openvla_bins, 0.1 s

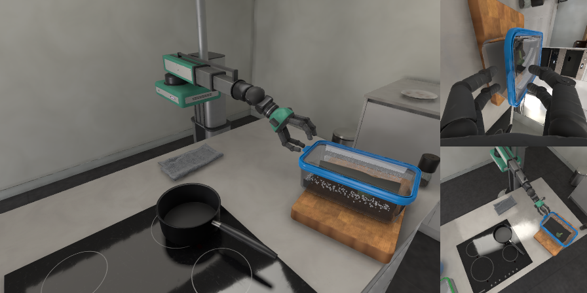R 300 -20 886, 68 69 -25, 36 -61 -71, 50, tips 18 -33 146, 18 33 146, -18 33 146, -18 -33 147. Camera 1495, -3 -87 -50

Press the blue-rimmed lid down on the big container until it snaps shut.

139 117 129 122 135 123 102 128 128 128 128 128 128 128 128 128 128 128 128
